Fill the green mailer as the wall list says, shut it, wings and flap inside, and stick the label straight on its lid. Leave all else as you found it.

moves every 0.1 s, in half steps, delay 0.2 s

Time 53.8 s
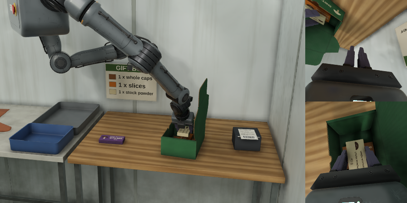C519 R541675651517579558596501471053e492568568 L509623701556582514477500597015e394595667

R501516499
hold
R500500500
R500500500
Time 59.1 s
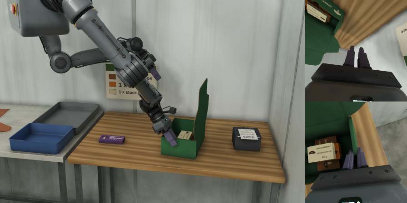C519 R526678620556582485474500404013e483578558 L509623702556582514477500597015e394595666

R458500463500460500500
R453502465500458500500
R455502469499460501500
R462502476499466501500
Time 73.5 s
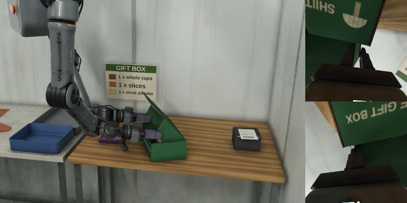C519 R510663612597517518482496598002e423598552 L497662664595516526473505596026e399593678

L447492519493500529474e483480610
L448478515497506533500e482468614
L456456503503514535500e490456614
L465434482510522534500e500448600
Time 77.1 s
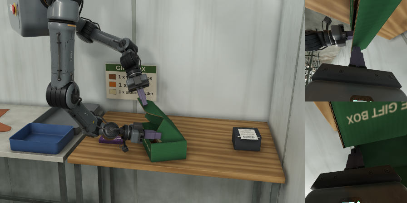C519 R510663612597516518482496598002e423598553 L493636625534579449594474522000e418567714

L503546503e501508487
R500500500 L509544502e506506484
L513538504
R500500500500500500524 L513530504
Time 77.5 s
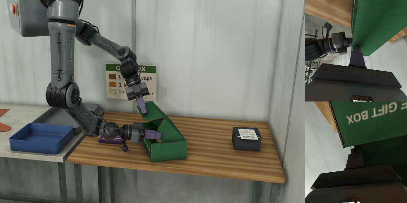C519 R510663612597516518482496598002e423598553 L493645625533579449594474522000e418569711

L509518502
R497500500
hold
hold
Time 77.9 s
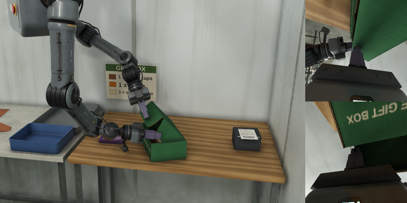C519 R510663612597516518482496598016e423598553 L495649626533579449594474521000e418570709

hold
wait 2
R480496495499500507500e495496476
R460492487498500514500e484492453
R452494464493500526500
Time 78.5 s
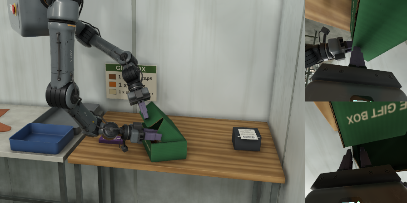C519 R508662612597518518482496598026e422597550 L495649626533579449594474522000e418570709

R463492446490498537474
R509492443486488539500
R562492454482474535500
R600488478480466528500
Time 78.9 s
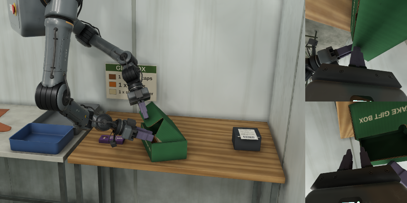C519 R502661602588543519480499598026e421592529 L494649626533579449594474522000e419570709

R615488503480460522500
R618490522482458519500
R617494529484458518500e619466493
R613500542485454519500
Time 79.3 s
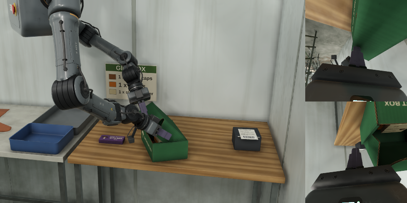C519 R526659601571561534452507587000e445583516 L495649625533579449594474522000e419570709

R609506550487452518500
R593520556489448517500
R569538561491444519500
R532554554494446516500
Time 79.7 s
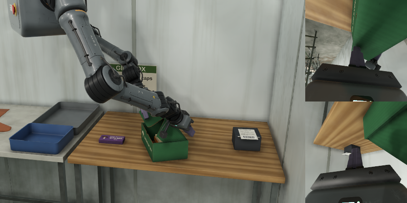C519 R549661612548573548423508564000e469579526 L495649626533579449594474522000e419570709

R499566545496452513500
R480564528496462510500e553480593
R482544516499474507500
R492524503499486504500
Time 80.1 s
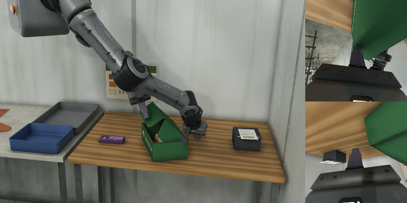C519 R551674622521578558405502531000e485575549 L495649626533579449594474522000e419570709

hold
hold
hold
R491502498
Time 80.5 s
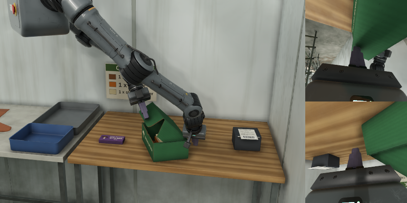C519 R550677622516579559403500525000e487574555 L495649626533579449594474522000e419570709

R481502496
R479502497
R482500499 L503504500
R490500499 L514512505500498500500
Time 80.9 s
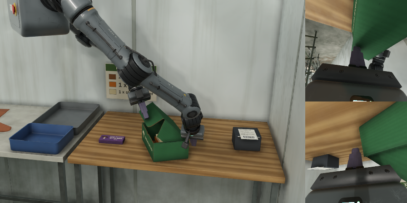C519 R547677622516579559403500525000e485575551 L495649626533579449594474522000e419570709

L526522507
L527534506
L521544503
L510548501
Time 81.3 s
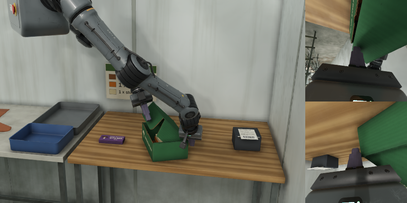C519 R546677622516579559403500526000e484576549 L499654627534579449594474522000e421571705

L503548500
L499546499
L491538498
L480516495
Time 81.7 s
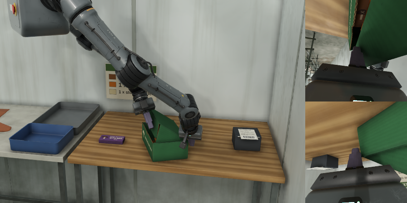C519 R546677622516579559403500526000e484576549 L500664627533579449594475522000e421573699

L473492494
L473470494
L476454494
L483442495e493484537
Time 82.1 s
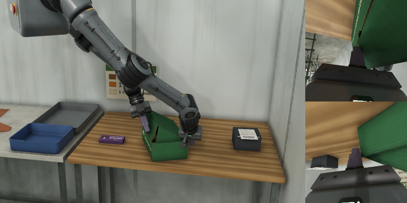C519 R546677622516579559403500526000e484576549 L494663626534579449594474522000e418575703

L489436498
L494444497
L496462499
L499480499
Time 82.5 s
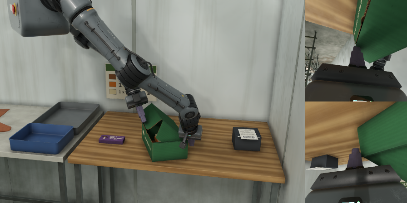C519 R546677622516579559403500526000e484576549 L492651625534579449594474523000e416572710

hold
hold
hold
R502482489
R501462482500498500500
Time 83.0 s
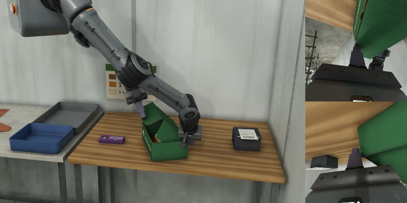C519 R546677622516579559403500526000e484576549 L491648625534579449594474522000e416571711

R488444489499488499500
R472430512498478496500
R457428529497474497500
R448432539497470497500
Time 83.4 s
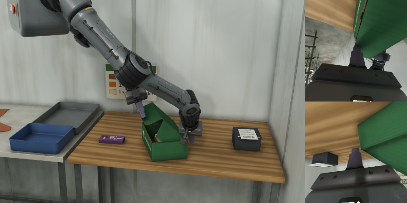C519 R544667620513579560402501520000e484572538 L491648625534579449594474522000e416571711

R445432545497468497500
R445434542497468497500
R448440539497470497500
R450452533497474497500
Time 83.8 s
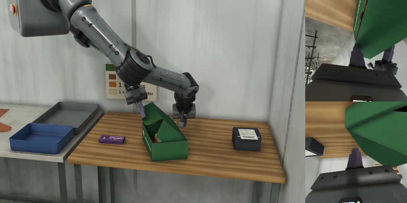C519 R533652629502581559400504497000e487568534 L491648625534579449594474522000e416571711

R460482523499482499500
R468516508
R475530501501496501500
R480530498 L500502500
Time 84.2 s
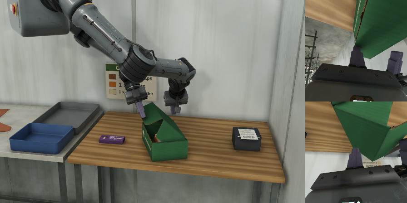C519 R523645635494582557402506480000e488567535 L491648625534579449594474522000e416571711

R489520498500500500500 L506512503500502500500
R493510499 L512522508500506500500
R496504499 L517526511
R496506499 L520528511
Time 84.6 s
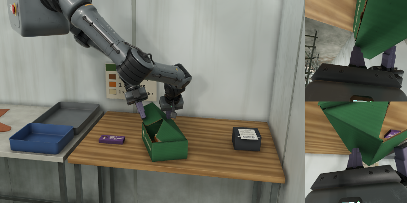C519 R519650634493581558402506479000e486569535 L492650625533579448594475521000e417571709

R494506497 L521528506
R493508499 L521526506
R491510498 L521526506
R487514496 L517528505
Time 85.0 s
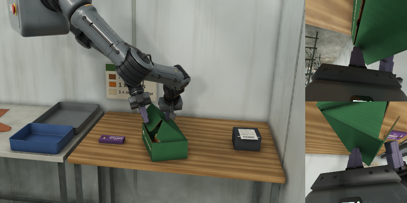C519 R518651634493581558402506480000e486569534 L496656627532579448595475520000e420572705

R484518496 L513526504
R484520496e499502499 L506524503
R484520496 L501522501
R487518496 L499518501
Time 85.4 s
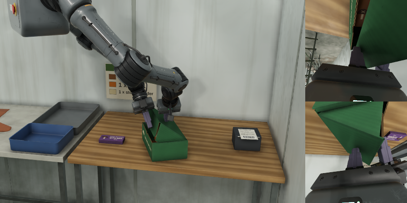C519 R516653634493581558402506480000e485570534 L499662628532579448595475520000e421573700

R487516496 L497512500
R490514496 L497508500
hold
hold
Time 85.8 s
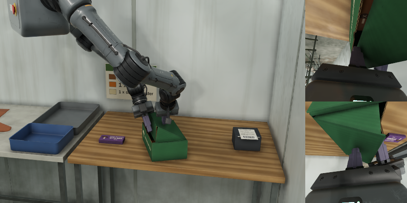C519 R514656633493581558402506480000e484571534 L498667628532579448595475520000e421574699

hold
R491514498499502501500 L484490496
R489524498 L469482496
R484532496 L461470507
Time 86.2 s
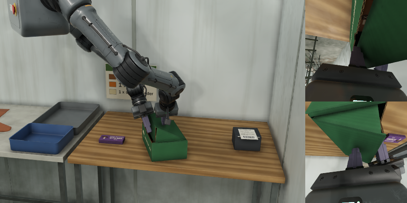C519 R514657633493581558402506480000e484571533 L497666628532579448595475520000e420574700

R486534498 L460458520
R489534498 L463450534e471480566
R490532499 L469446542
R497526500 L477454539
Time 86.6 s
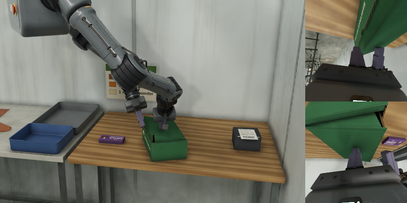C519 R511664633493581558402506480000e482574535 L488658632533579448594474520000e413573712

R499522501 L484470526
R500518500 L493486510
R500514500 L499496504
R500510500
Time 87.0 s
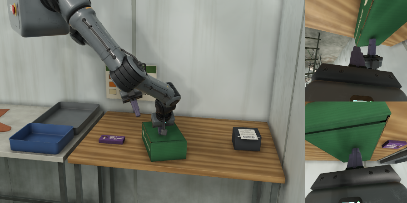C519 R510669633493581558402506480000e481575537 L485650638533579448595474520000e409569720

R500506500
hold
hold
R500488500 L487490493
R499466499 L474480487
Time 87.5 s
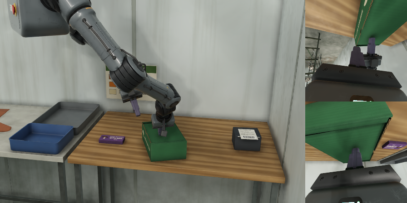C519 R510669633493581558402505480000e481575537 L485650638532579448595474520000e409569720

R497440497 L460470479
R491422495 L448460471
R473412485 L435452464
R454408476 L428448460
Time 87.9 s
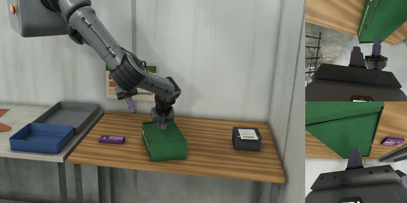C519 R509657632493581558402506481000e482572531 L476644633533579448595474520000e405569723

R444406470 L433452463e483496512
R444404470500500500500 L446460470e492494509
R444404470 L462470479
R444406470 L471480484
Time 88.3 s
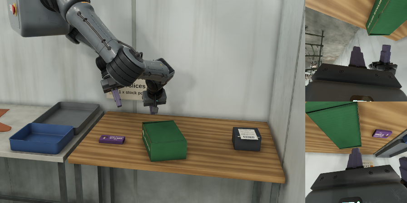C519 R498636626494582557402506481000e481562516 L462633626533579448594474520000e400568726

R449414472 L484490491
R457428479
R468448484
R480464489
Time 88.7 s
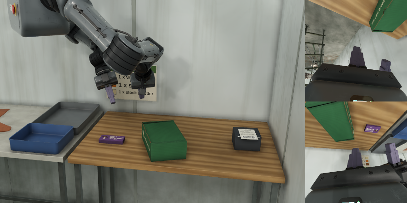C519 R487617620494582557402506481000e480551507 L458630623532579448595474520000e400569727

R488482495
hold
hold
hold
